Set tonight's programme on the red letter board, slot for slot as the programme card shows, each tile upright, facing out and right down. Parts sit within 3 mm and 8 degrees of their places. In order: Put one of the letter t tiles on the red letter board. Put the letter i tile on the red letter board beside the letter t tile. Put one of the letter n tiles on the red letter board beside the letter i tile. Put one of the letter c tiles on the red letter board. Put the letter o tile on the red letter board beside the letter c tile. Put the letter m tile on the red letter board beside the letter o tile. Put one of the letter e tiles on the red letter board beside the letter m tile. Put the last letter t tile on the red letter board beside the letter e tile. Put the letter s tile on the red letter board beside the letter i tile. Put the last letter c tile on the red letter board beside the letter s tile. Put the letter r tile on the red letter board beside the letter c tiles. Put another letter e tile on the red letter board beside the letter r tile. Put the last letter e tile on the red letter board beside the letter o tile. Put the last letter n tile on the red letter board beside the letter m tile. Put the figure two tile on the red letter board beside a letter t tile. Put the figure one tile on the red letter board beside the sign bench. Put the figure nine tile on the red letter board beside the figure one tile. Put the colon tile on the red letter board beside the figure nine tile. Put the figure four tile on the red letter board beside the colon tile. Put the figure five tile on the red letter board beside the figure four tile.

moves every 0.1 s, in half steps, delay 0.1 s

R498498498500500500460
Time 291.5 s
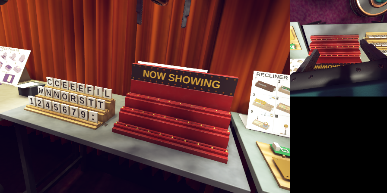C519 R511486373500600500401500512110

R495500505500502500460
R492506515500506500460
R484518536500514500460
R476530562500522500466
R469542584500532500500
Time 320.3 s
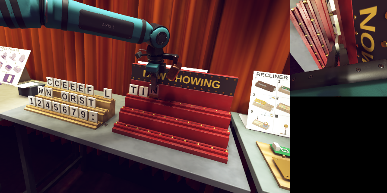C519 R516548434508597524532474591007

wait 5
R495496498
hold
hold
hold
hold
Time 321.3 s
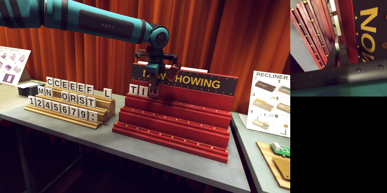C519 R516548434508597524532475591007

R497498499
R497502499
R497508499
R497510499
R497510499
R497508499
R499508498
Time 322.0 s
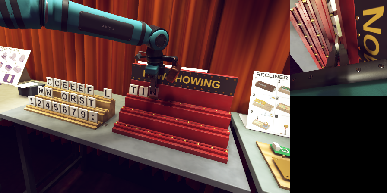C519 R516550434508597524532475591007

R500508500
hold
R497502499
hold
R497498499
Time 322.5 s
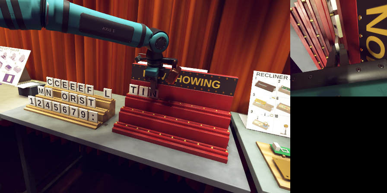C519 R516552434508597524532475591007

hold
hold
R497496499502500499513
hold
hold
hold
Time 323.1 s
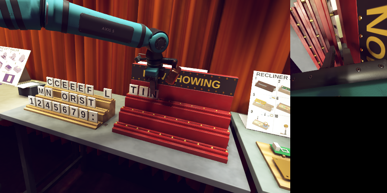C519 R516552434508597525532474591020

R501496502504500499500
R503494508509500497500
R505492513515500495500
R503490516517500494500
R503490514516500492500
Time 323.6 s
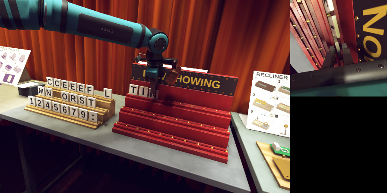C519 R517551436510595530531468590020

R501492510513500494500
R499488503
R498480494504500499500
R489460487
R478438478
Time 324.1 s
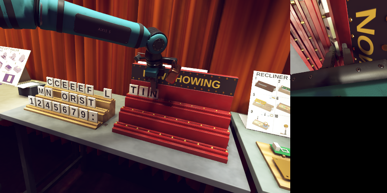C519 R517549437513592537530461587020

R452428483
R420436494
R392458512498500501500
R378478525496500501500
R373496535492500503500
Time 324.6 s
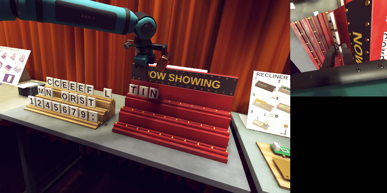C519 R502537436513592536530461587020

R372508540491500505500
R371512542489500506500
R373512542487500506500
R372512540487500505500
R370512541485498505500
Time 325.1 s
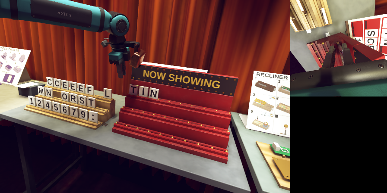C519 R475539445510595529531469590020

R370512541485498505500
R371512543484500508500
R373514543484500508500
R373514544484500508500
R373512542484500508500
